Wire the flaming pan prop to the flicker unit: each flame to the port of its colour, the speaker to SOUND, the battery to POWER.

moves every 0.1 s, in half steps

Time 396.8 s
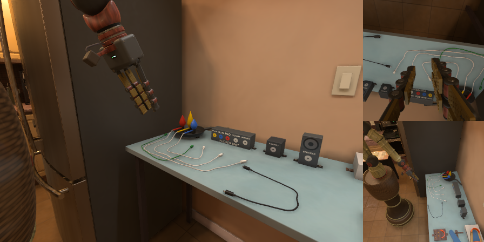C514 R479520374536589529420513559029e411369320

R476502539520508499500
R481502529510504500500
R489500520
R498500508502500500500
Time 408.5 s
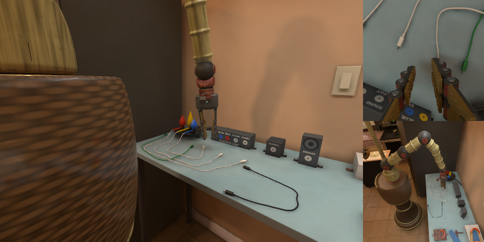C514 R534562433509600498404509527029e499398401

R478502505501498512500
R480500505502498510500
R482500505502498508500
R484498505502498506500
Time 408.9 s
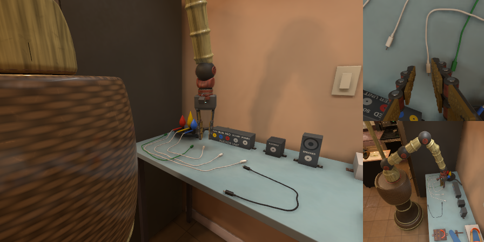C514 R530563435502600499403502526029e499399401

R488498503502498504500
R492498502502498504500
R496498502
hold
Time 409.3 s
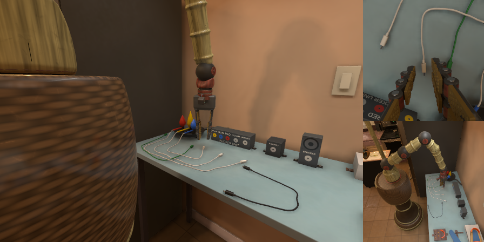C514 R528563436500600500403500525029e499399401

hold
hold
R498504498500500500492
R498516498
R498532498500502500500
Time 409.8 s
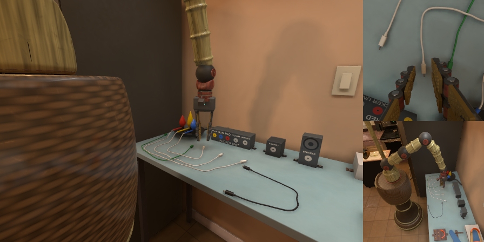C514 R528566436500600500403500525029e499400402

R500542498
R500542496
R498536496
R498526496
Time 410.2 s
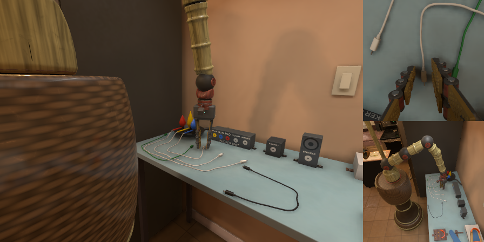C514 R528575436500600500403500526027e502408404

R498516498
hold
hold
hold
hold
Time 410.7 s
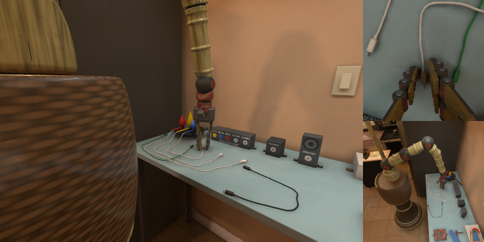C514 R528577436500600500403500526021e502410405

hold
R500498498500500500480
hold
hold
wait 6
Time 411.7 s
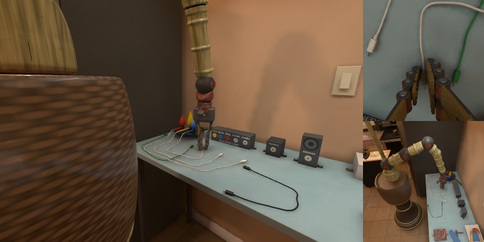C514 R528577435500600500403500526010e502410405

hold
hold
hold
hold
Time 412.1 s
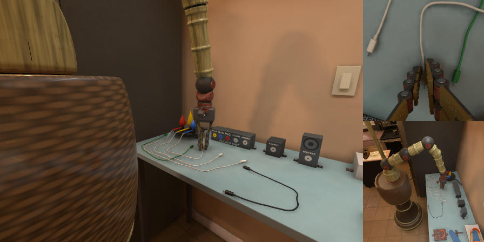C514 R528577435500600500403500526009e502410405

hold
R502488502
R506478504
R514466511500508500500
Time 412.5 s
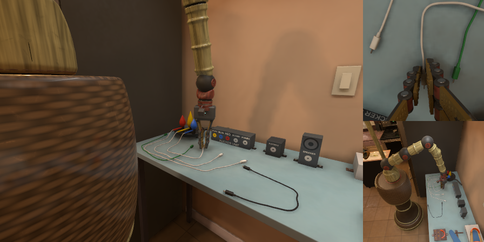C514 R529574436500600500404500526009e502409405

R521462517500518500500
R535466526500532500500
R543478532500542500500
R546490538500546500500
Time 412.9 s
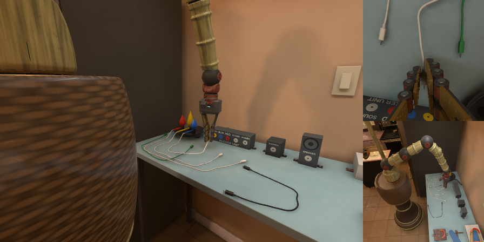C514 R537569442500600499413500549009e502407403

R546498540502546500500
R540502536502534498500
R531502529502518498500
R519502521
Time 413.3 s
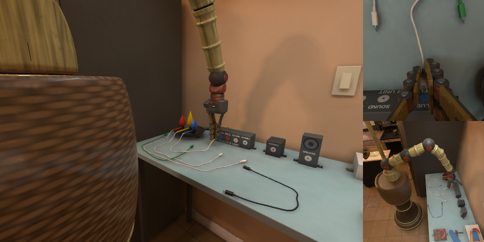C514 R545570450500600500425500566009e505413404

R511500515500502500500
R504498506
R502496502
hold
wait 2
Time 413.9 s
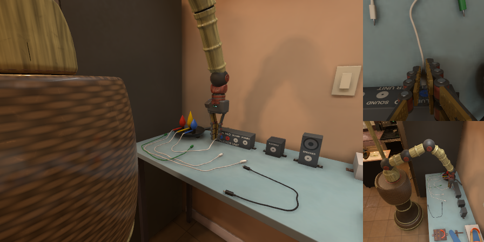C514 R546570451500600500425500567009e505415405

R502498504
R504498508
R504498506
R504496504
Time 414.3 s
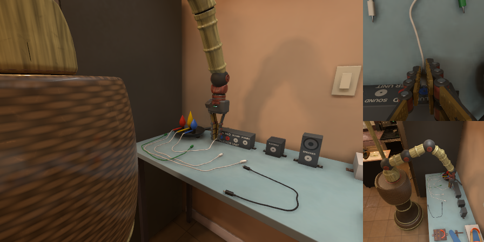C514 R547570452500600500425500567009e505416405

R504496504
R506496504
R508496506502500498500
R512494511
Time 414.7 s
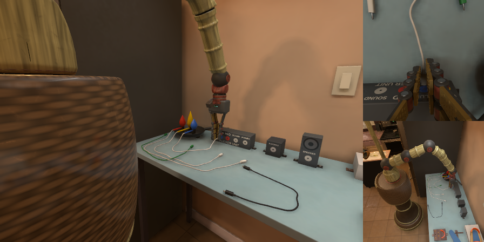C514 R548570453499600499425500566009e506417406

R515492517504500496500
R517492521
R519490521506500494500
R523490525
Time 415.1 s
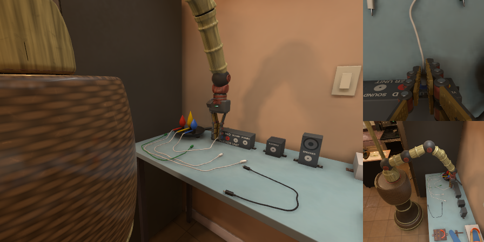C514 R549570454500600500425500566009e506418406

R523488525
hold
R511490513
R506492506504500496500
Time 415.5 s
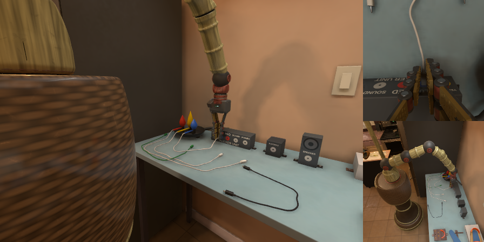C514 R549570455500600500425500566009e506419406

R502494500502500498500
R498496496500502500500
hold
R496496496
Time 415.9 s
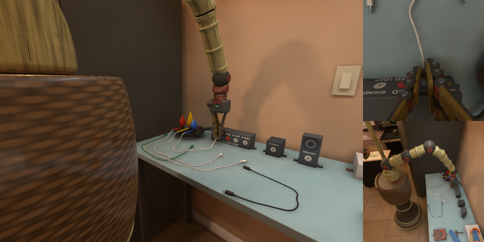C514 R549570455500600500425500567009e506418406

hold
hold
R498496496500500500512
hold
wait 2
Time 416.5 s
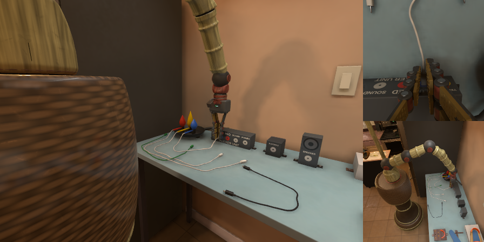C514 R549570455500600500425500567009e506418406

hold
hold
hold
R498498498
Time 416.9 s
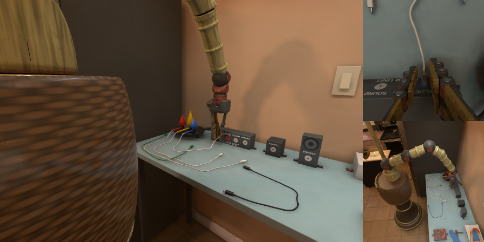C514 R549570455500600500426500567021e506418406

hold
hold
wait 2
R496488496
R494480490
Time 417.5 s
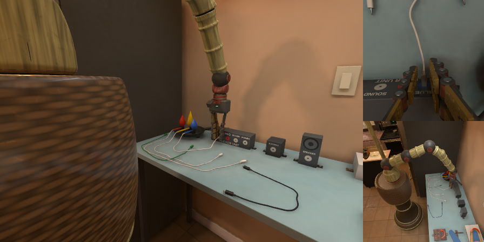C514 R549570454500600500426500567021e506417406

R491474476
R490476458
R487484433500504500500
R488492417500506502500
